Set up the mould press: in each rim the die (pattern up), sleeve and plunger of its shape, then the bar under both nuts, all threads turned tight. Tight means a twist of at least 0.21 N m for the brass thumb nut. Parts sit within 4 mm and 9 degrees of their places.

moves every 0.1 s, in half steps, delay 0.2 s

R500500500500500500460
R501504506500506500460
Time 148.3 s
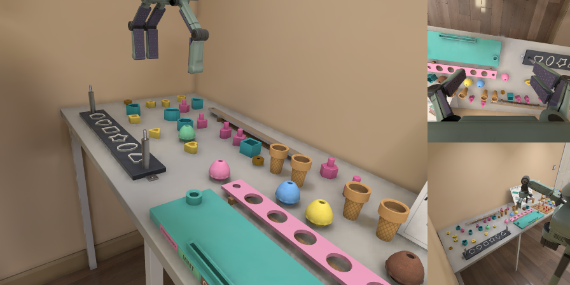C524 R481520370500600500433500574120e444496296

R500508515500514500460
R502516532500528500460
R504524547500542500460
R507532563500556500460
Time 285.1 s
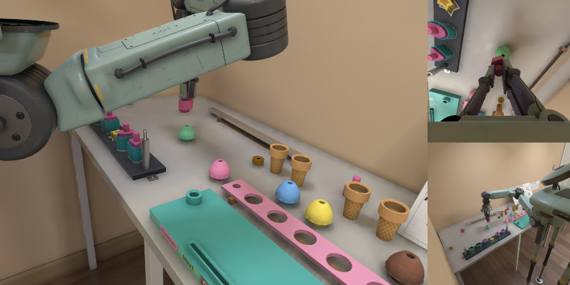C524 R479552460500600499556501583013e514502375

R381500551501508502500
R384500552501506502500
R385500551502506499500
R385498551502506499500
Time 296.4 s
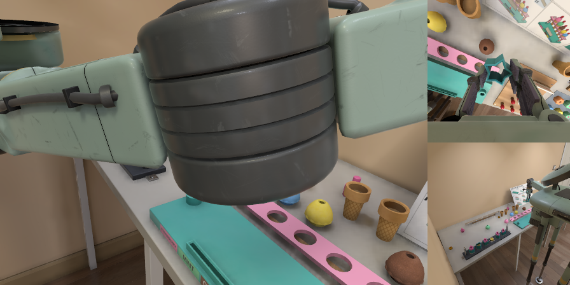C524 R582551327500600500588500452044e501509291

R402500581501480502500
R398500585501478502500
R398500585501478502500
R394500588501476502500e497502495
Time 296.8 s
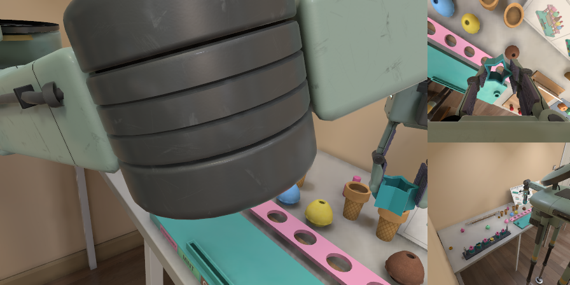C524 R563550343500600500593500464044e496507286

R400500584502478503500e504502502
R399500587502478503500
R397500588501478502500
R398500586501478502500
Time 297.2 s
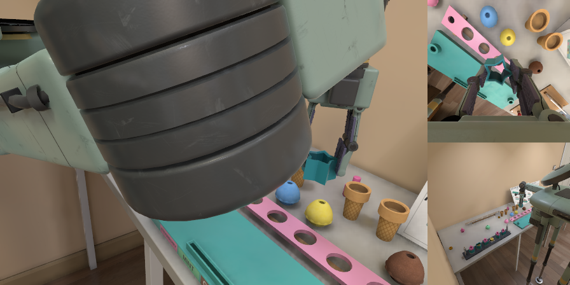C524 R541550361500600500598500480044e494506285

R394500588501476502500
R397500588501476502500
R396500589501478502500
R396500589501478502500
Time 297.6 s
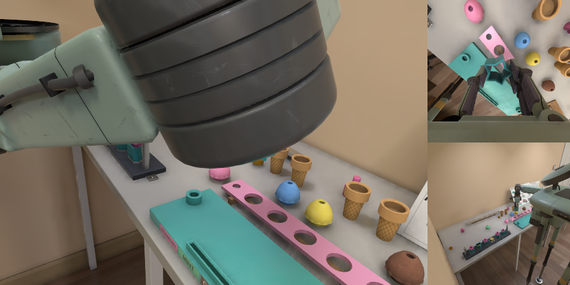C524 R520550378500600499600500497044e498503291

R397500588501478502500
R397500588502476503500e551498596
R396500589502476503500e554506608
R397500588501478502500e548506621
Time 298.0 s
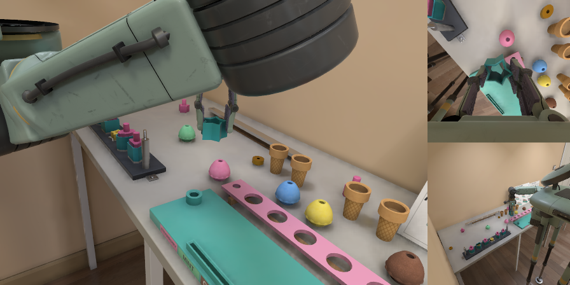C524 R498550396500600499599500513044e506497305

R394500588501478502500e541508637
R394502588503478501500e526502642
R397506588503478501500e515506649
R396510589501476502500e504514656
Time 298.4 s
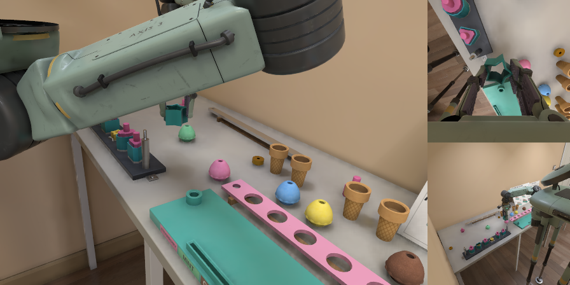C524 R477550414500600499596501529044e516498330

R396514589501476502500e487508652
R396520587501478502500e472500643
R400528584503478501500
R410540578503480501500
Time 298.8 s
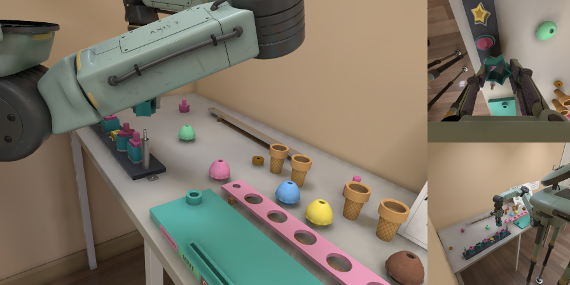C524 R455553432500600499590501544044e516499362

R422552568503484501500
R445558548501488502500
R469558526
R489548512
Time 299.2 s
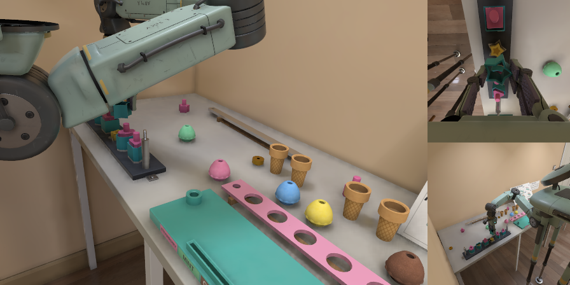C524 R437562447500600499583501556044e507500387

R498532504503500501500
R500516500
hold
hold
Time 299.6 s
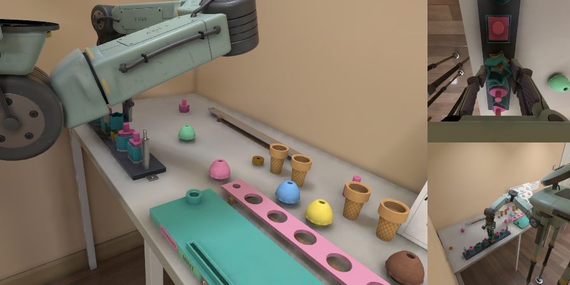C524 R435570449500600499582501557044e505504393

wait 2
R501510502
R501522502
R500526500500498500500
R502524499
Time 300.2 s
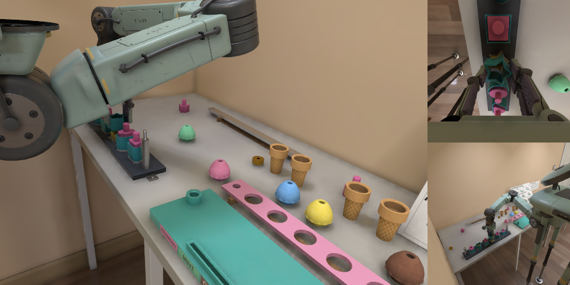C524 R435571449500600500582501557044e506504393

R500522500
R500518500
R500510500
R500504500
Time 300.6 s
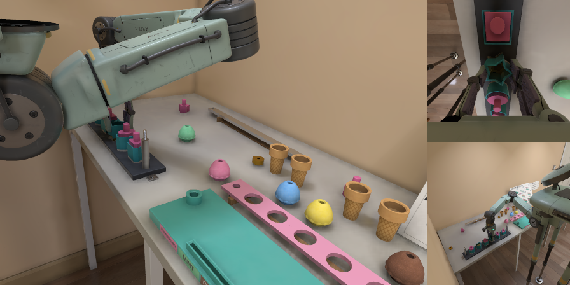C524 R435576449500600499582501558044e506507394

hold
hold
R500500500500500500511
hold
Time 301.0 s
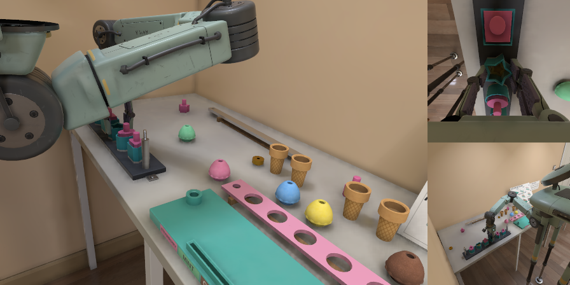C524 R435578449500600500582501558044e506507394

hold
hold
R500498500
R500486500
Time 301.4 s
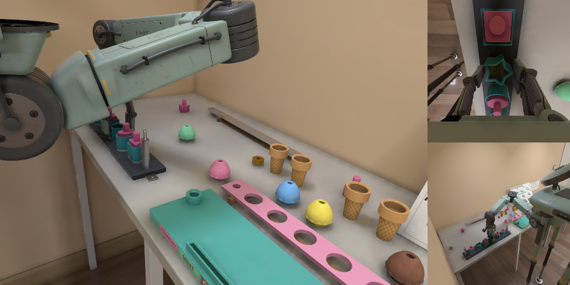C524 R435578449500600500582501558055e506507394

R502470499
R503454498500502500500
R511442495500504500477
R537444488500514500500
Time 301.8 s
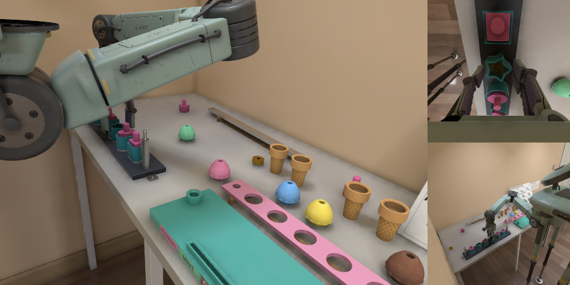C524 R435574449500600500582501558055e506506394

R566454477500524500500
R595466464500532500500
R608478458498538501500
R615486458498540501500
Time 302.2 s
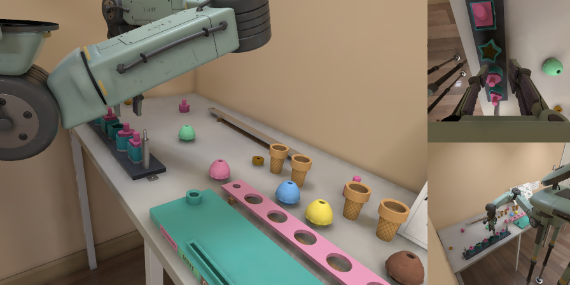C524 R445563446499600500588500547036e509501385

R618492459500542500500
R617496457499542498500e522508399
R621498455499542498500
R621498455499542498500
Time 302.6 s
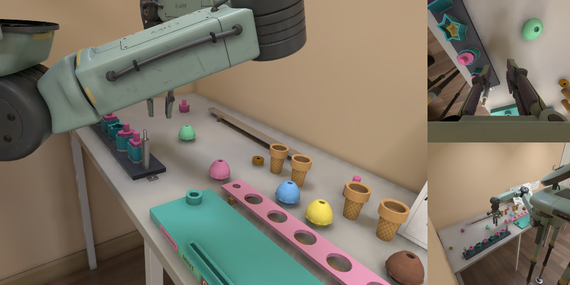C524 R469560437499600501598501519032e516500362

R617498457499540498500
R619498456499540498500
R621498455500542500500
R619498456500542500500
